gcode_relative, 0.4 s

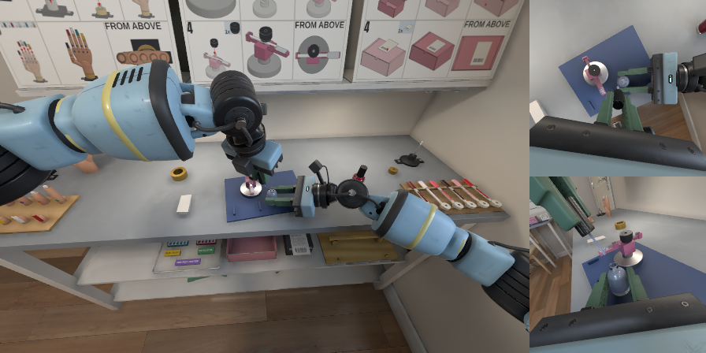R 573 -32 811, 27 92 -30, 96 -28 1, 32. L 551 -1 908, 27 -17 -95, -54 -84 0, 16. Base. Head -1 43. Camera 227 -3 1211, 73 -2 -68, -3 -100 0

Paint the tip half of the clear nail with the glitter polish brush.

T1 G91 G1 X0.0 Y0.0 Z0.0 A0.0 B0.0 C0.0 S20.5
T2 G91 G1 X19.6 Y-28.4 Z2.2 A9.1 B13.9 C1.0 S8.2
